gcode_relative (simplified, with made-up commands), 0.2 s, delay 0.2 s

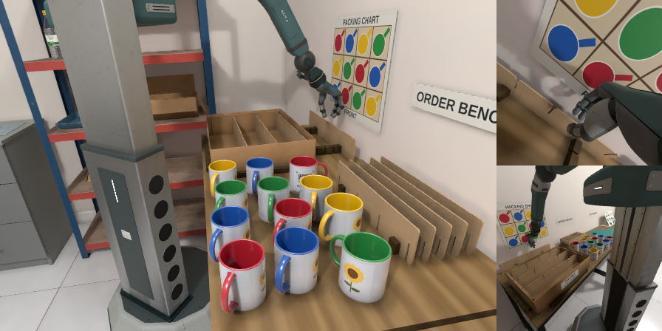R 499 -496 134, 2 3 -100, 61 -79 -1, 18, tips 15 30 124, 21 64 125, 4 63 125. Base. Camera -656 -821 442, 78 48 -41, 51 -86 -5

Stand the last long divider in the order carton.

G91 G1 X4.1 Y0.7 Z0.0 A0.0 B0.0 C0.0 S18.1
